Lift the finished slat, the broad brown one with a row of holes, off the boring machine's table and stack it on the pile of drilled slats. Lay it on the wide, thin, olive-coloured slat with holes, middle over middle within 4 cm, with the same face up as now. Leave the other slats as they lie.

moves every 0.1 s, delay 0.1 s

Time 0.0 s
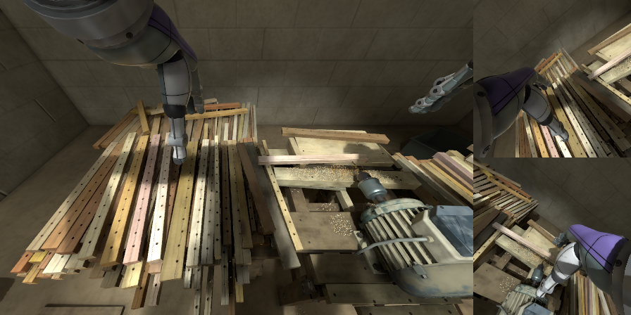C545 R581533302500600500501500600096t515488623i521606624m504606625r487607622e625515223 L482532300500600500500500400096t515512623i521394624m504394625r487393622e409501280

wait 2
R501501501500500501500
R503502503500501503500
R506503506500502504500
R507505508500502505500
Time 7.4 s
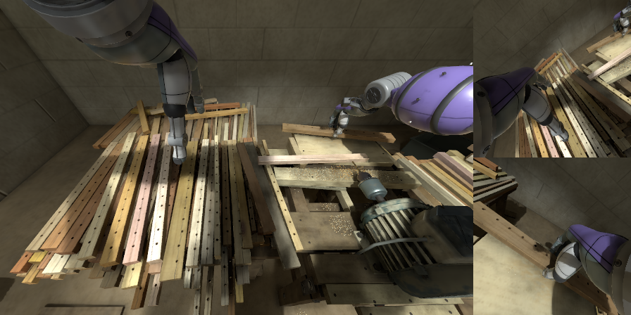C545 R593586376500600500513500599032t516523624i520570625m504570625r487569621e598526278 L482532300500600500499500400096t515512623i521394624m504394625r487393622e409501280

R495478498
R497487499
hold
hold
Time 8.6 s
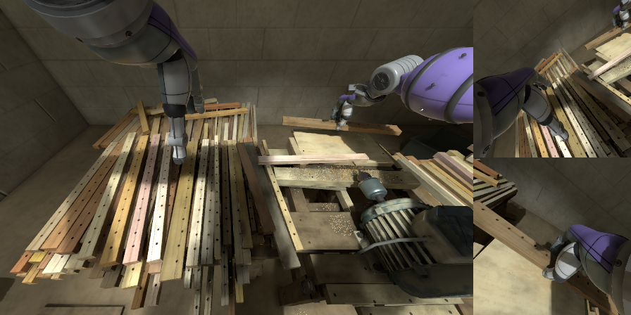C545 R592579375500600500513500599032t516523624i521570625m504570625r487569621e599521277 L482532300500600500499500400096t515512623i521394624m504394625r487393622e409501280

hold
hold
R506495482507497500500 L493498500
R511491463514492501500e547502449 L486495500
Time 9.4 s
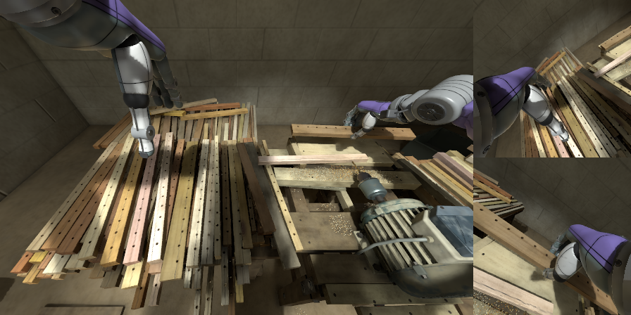C545 R594574355497597524497476597032t515523624i521570625m504570625r488569622e618523253 L472529300500600500499500400096t515512623i521394624m504394625r487393622e401503275

R488496455514487505500 L469490500
R485498459514488505500 L469490500
R481499462515488505500 L471491500
R477499467514488506500 L475492500
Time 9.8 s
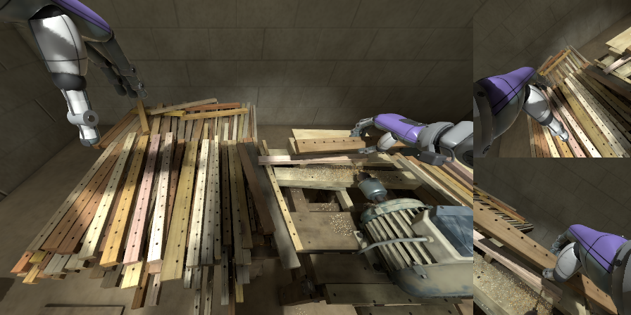C545 R588572338485589543483455587032t515523624i521570625m504570625r488569622e625528229 L458524300500600500499500400096t515512623i521394624m504394625r487393622e391507265

R475500475512489506500 L483495500e490501486
R475501481510490504500 L490497500
R475500485508491504500 L494498500
R473501488506491503500 L496499500
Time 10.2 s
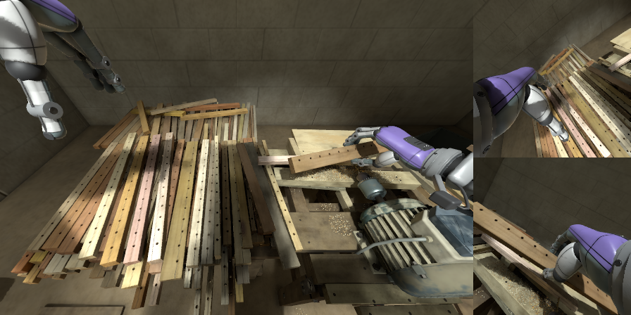C545 R577572328472579555473439575032t515523624i521570625m504570625r488569622e625532218 L452523300500600500499500400096t515512623i521394624m504394625r487393622e386508259

R469500491506491503500
R467499492505491502500
R462499493505490502500
R457500494505490502500
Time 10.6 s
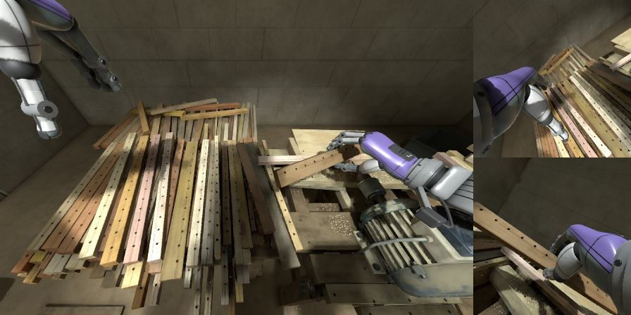C545 R563572324462573556466432565032t515523624i521570625m504570625r488569622e625539217 L451522300500600500499500400096t515512623i521394624m504394625r487393622e385508258

R455499495505489502500
R454499495504489501500
R500501501500500500500
hold
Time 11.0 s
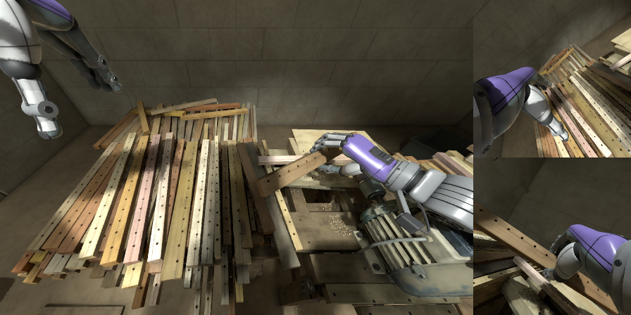C545 R553572323457570556463429560032t515523624i521570625m504570625r488569622e624545220 L451522300500600500499500400096t515512623i521394624m504394625r487393622e386508259

hold
hold
hold
R498490499499500499500
R495479499499499497500
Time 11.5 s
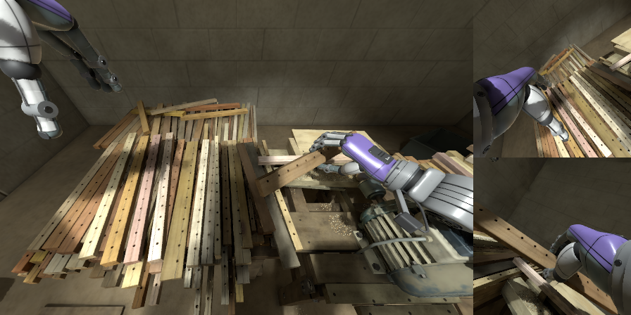C545 R553571323456570557462429559032t515523624i521570625m504570625r488569622e624545221 L451522300500600500499500400096t515512623i521394624m504394625r487393622e386508259

R490470498e503486504
R487467499502500499500e500497505
R485467499504500500500e500499506
R484466499505499501500e500498508
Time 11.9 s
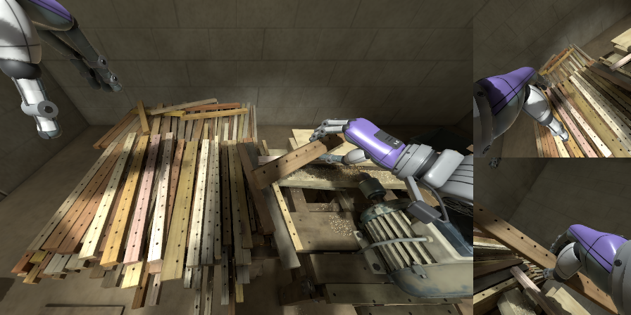C545 R549560322458571556460430559032t515523624i521570625m504570625r488569622e624540222 L451522300500600500499500400096t515512623i521394624m504394625r487393622e386508258

R483467498505497503500
R483470498505495504500
R484476498505493504500
R484481498505491504500
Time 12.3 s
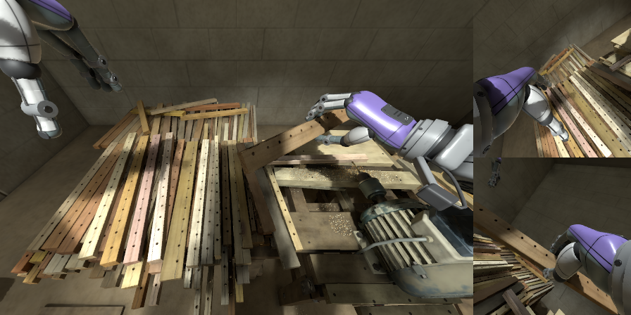C545 R542546322454566559460425552032t515523624i521570625m504570625r488569622e624539226 L451522300500600500499500400096t515512623i521394624m504394625r487393622e386508258

R484486497505490504500
R484490496504490504500
R483494496503491504500
R482498496502492502500
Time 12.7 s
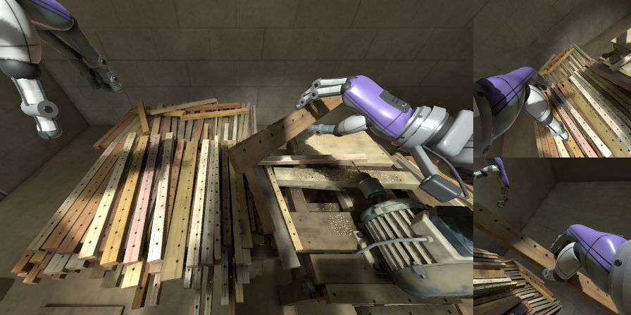C545 R534540320442559556458419541032t515523624i521570625m504570625r488569622e624536231 L451522300500600500499500400096t515512623i521394624m504394625r487393622e386508258

R478502496501491501500
R478504496500491500500
R486504498500494499500
hold
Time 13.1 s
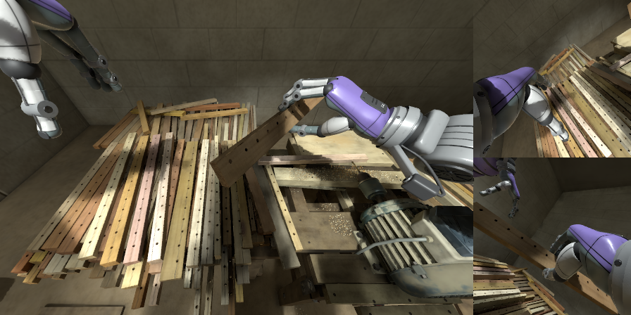C545 R525540318434557549455418534032t515523624i521570625m504570625r488569622e623533238 L451522300500600500499500400096t515512623i521394624m504394625r487393622e386508258

hold
hold
R488505498499496498500
R475510498498492496500
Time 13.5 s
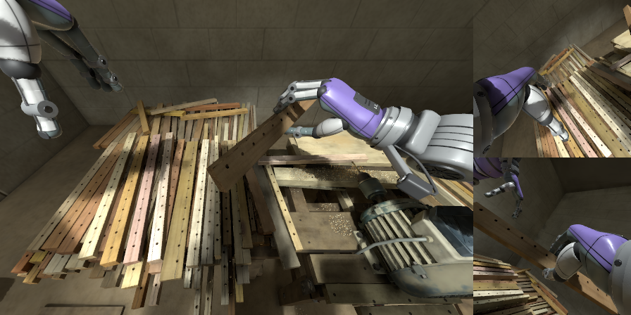C545 R524541318433557548454418533032t515523624i521570625m504570625r488569622e623532239 L451522300500600500499500400096t515512623i521394624m504394625r487393622e386508258

R469513500497490495500
R470515501496489494500
R470517501496488492500
R469519502496488490500t500534488m501491498r500494498
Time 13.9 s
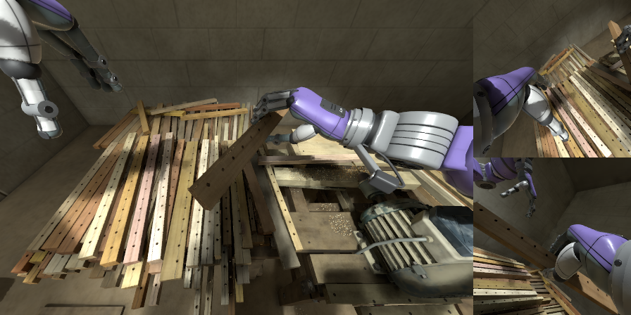C545 R512546318431563536444423529032t515523624i521570625m504570625r488569622e618527252 L451522300500600500499500400096t515512623i521394624m504394625r487393622e386508258

R469520503496489489500
R467521503496489488500
R468521503496489488500
R468521503497489488500
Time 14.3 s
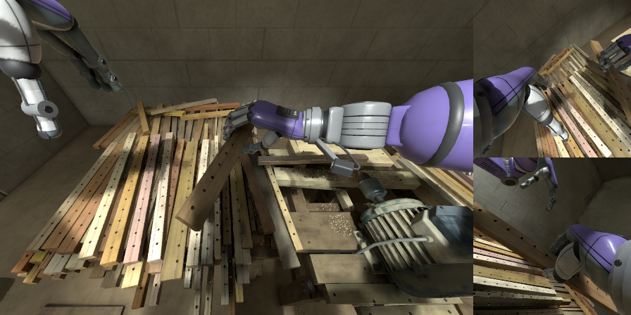C545 R498556318438576520428435522032t515523624i521570625m504570625r487569622e606514269 L451522300500600500499500400096t515512623i521394624m504394625r487393622e386508258

R467521503498490489500
R466521502498490489500
R469521502498491489500
R470520502499492489500
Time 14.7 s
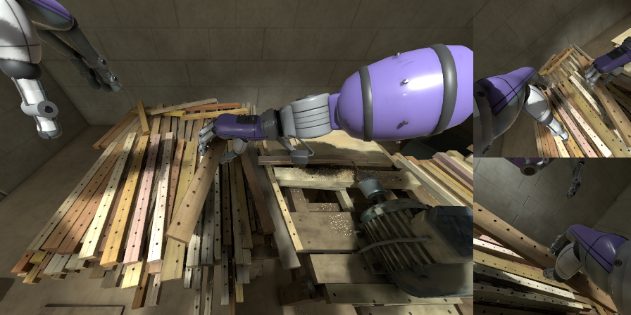C545 R484566319449586507415449512032t515523624i521570625m504570625r487569622e586504283 L451522300500600500499500400096t515512623i521394624m504394625r487393622e386508258

R470521501499492490500
R472519500500493491500
R474517500500493490500
R476515500500494490500
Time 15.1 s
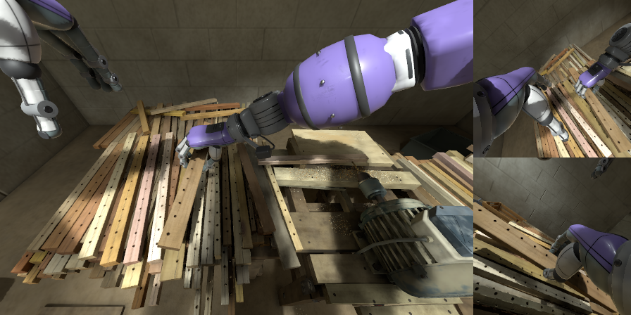C545 R472576319463593500407463502032t514523624i521570625m504570625r487569622e565500290 L451522300500600500499500400096t515512623i521394624m504394625r487393622e386508258

R479513499500494490500
R482512499501494489500
R486508499502495488500e463492495
R488505498502496487500t502533488e466492493
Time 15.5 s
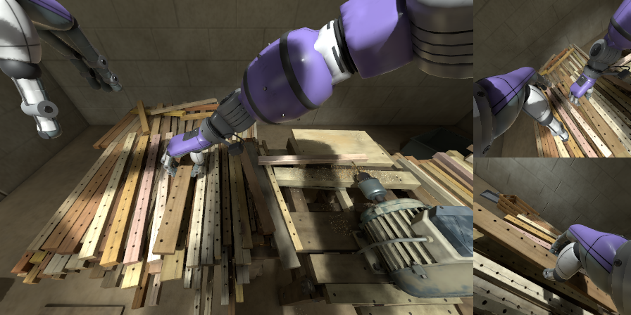C545 R463582319478598497403478492032t514523624i521570625m504570625r487569622e545497291 L451522300500600500499500400096t515512623i521394624m504394625r487393622e386508258

R492502498502497487500e468493493
R495500499502497488500e472492491
R498498500501499492500e483495494
hold
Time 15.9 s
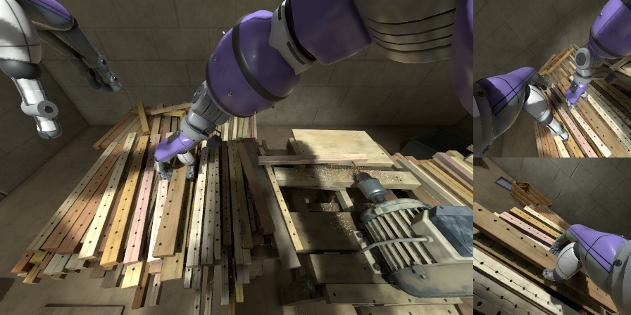C545 R460584319497600498401497487032t515523624i521570625m504570625r487569622e531494288 L451522300500600500499500400096t515512623i521394624m504394625r487393622e386508258

R500499500
hold
R500501500
R500506499
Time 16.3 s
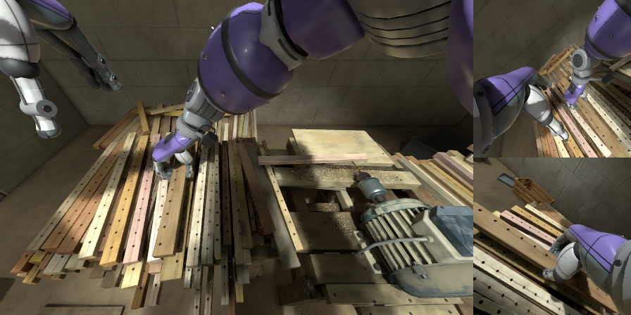C545 R460583319500600498401500487032t515523624i521570625m504570625r487569622e530493287 L451522300500600500499500400096t515512623i521394624m504394625r487393622e386508258

R501512500
R501517500
R500518500
R500516499
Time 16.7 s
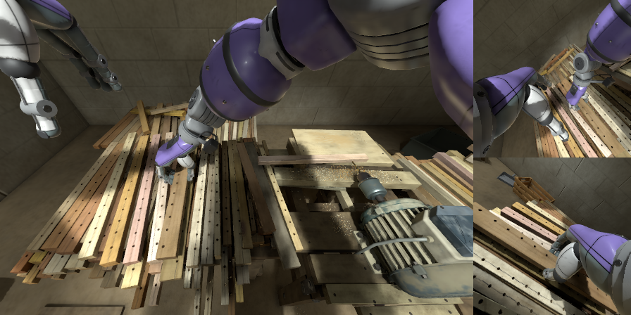C545 R460588319500600498401500487032t515523624i521570625m504570625r487569622e530496289 L451522300500600500499500400096t515512623i521394624m504394625r487393622e386508258

R500512500
R500508500
R500506500
hold
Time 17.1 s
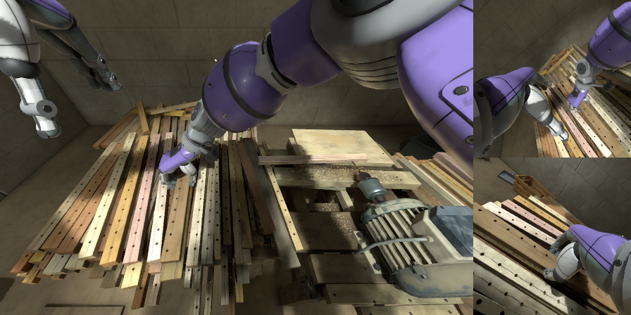C545 R460594318500600498401500487032t515523624i521570625m504570625r487569622e529500290 L451522300500600500499500400096t515512623i521394624m504394625r487393622e386508258

hold
Rt502526492i499485496m500493498r501495499
Rt500509498i500495499m500498499r500498500
Rt500499500i500501500m500501500r500501500
Rt500499500i500501500m500501500r500501500
Rt500499500i500502500m500502500r500502500
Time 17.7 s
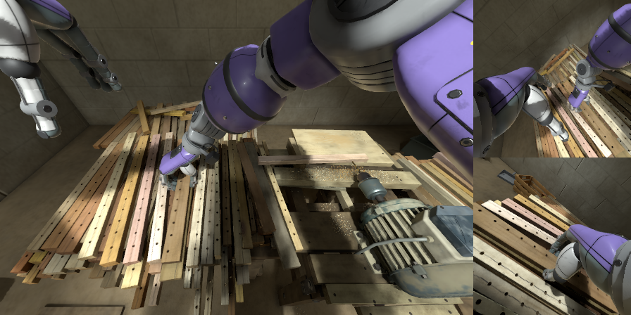C545 R460595318500600498401500487036t515521624i521571625m504571625r487570622e529501291 L451522300500600500499500400096t515512623i521394624m504394625r487393622e386508258

R500501500t500499500i500502500m500503500r500503500
Rt500497500i500503500m500504500r500503500
Rm500504500
R500499500i500499500m500504501
R500494500i500499500
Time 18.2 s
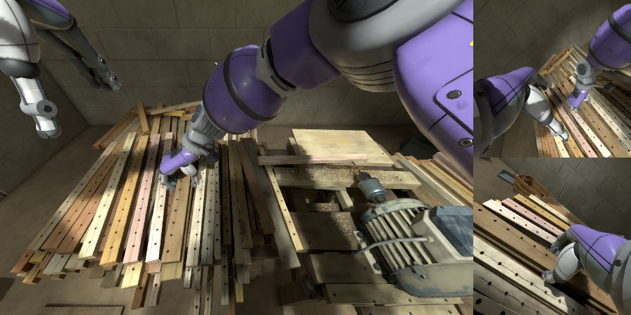C545 R460595319500600498401500487042t515518624i521575625m504574625r487574622e529501291 L451522300500600500499500400096t515512623i521394624m504394625r487393622e386508258

R500487500m500503500
R500477500500500501500m500499500r500501500
R501468500500500503500t500501500
R502461500499500509500m500498500
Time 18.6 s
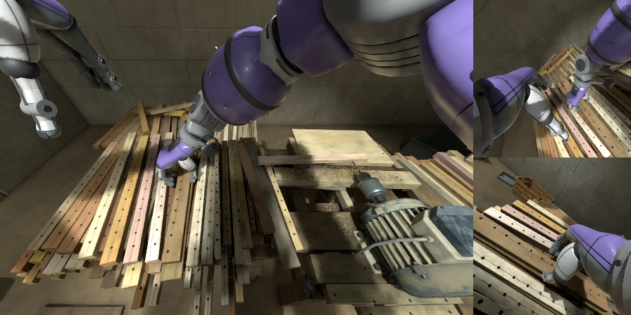C545 R460587319499600499401499487043t515517624i521574625m504576626r487574622e530497289 L451522300500600500499500400096t515512623i521394624m504394625r487393622e386508258

R502459500498500515500t500502500i500501500
R503464500497501517500
R503472500497500516500
R501486500498500510500
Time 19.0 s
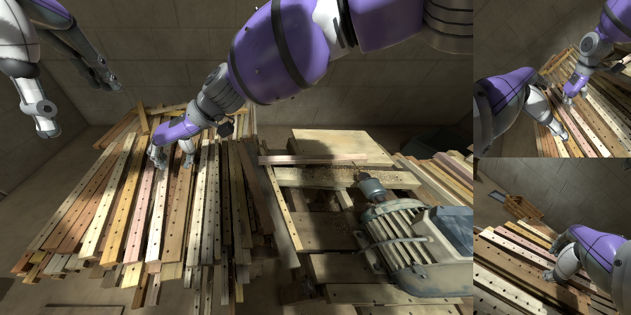C545 R461571318478598496403478488041t515519624i521574625m504575626r487575622e544492289 L451522300500600500499500400096t515512623i521394624m504394625r487393622e386508258

hold
R500500500
hold
hold
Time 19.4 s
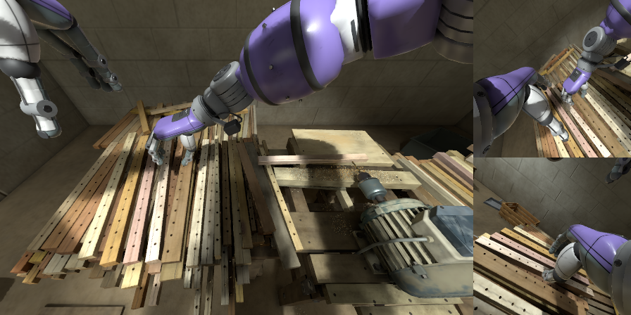C545 R461569318472596495405472488041t515519624i521574625m504575626r487575622e549494290 L451522300500600500499500400096t515512623i521394624m504394625r487393622e386508258

hold
hold
hold
hold
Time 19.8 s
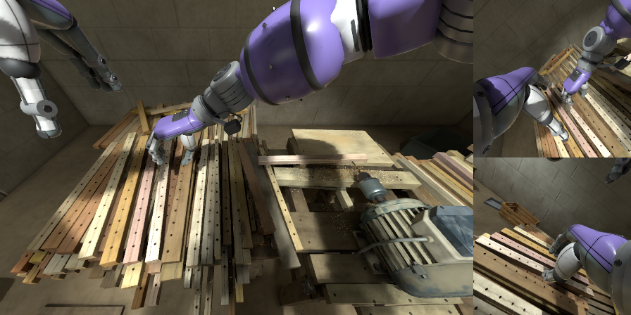C545 R461569318472596495405472488041t515519624i521574625m504575626r487575622e549494290 L451522300500600500499500400096t515512623i521394624m504394625r487393622e386508259

hold
hold
hold
hold
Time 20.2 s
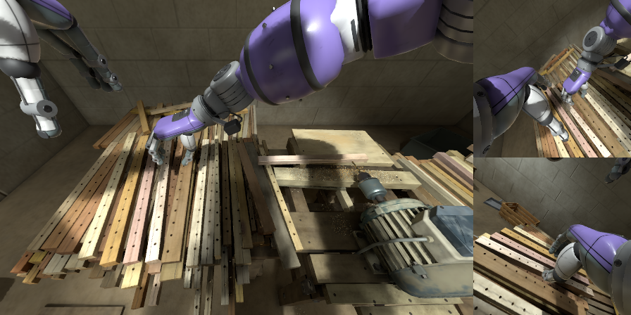C545 R461569318472596495405472488041t515519624i521574625m504575626r487575622e549494290 L451522300500600500499500400096t515512623i521394624m504394625r487393622e386508259

done
